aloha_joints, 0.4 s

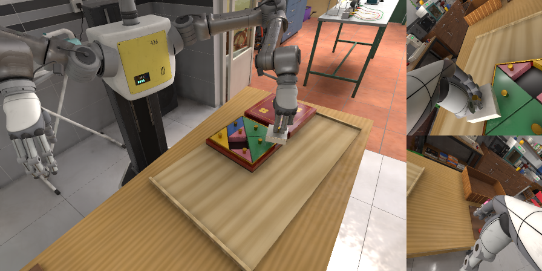R joints 45 131 -44 126 -85 51 -130, 414 -455 242, 0 0 -100, 93 -37 0, 104, tips 9 -10 133, 25 112 135, 6 113 135, -11 113 131. L joints 85 66 -86 112 82 -40 20, 663 162 113, 1 1 -100, -65 76 1, 5, tips 17 -39 134, 26 -60 136, 6 -60 135, -11 -46 62. Torso joints 599. Camera 976 -447 609, -59 50 -63, 67 74 -5
[1.482, 1.153, -1.508, 1.960, 1.427, -0.707, 0.345, 0.05, 0.017, -0.039, 0.134, 0.026, -0.060, 0.136, 0.006, -0.060, 0.135, -0.011, -0.046, 0.062, 0.790, 2.294, -0.762, 2.203, -1.485, 0.891, -2.277, 1.00, 0.009, -0.010, 0.133, 0.025, 0.112, 0.135, 0.006, 0.113, 0.135, -0.011, 0.113, 0.131, 0.599]

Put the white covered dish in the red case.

[1.430, 1.097, -1.485, 2.247, 0.926, -0.947, 1.101, 0.00, 0.016, -0.046, 0.132, 0.024, -0.055, 0.134, 0.006, -0.058, 0.134, -0.011, -0.046, 0.062, 0.790, 2.294, -0.762, 2.203, -1.487, 0.890, -2.276, 1.00, 0.009, -0.010, 0.133, 0.025, 0.112, 0.135, 0.007, 0.113, 0.135, -0.011, 0.113, 0.131, 0.599]
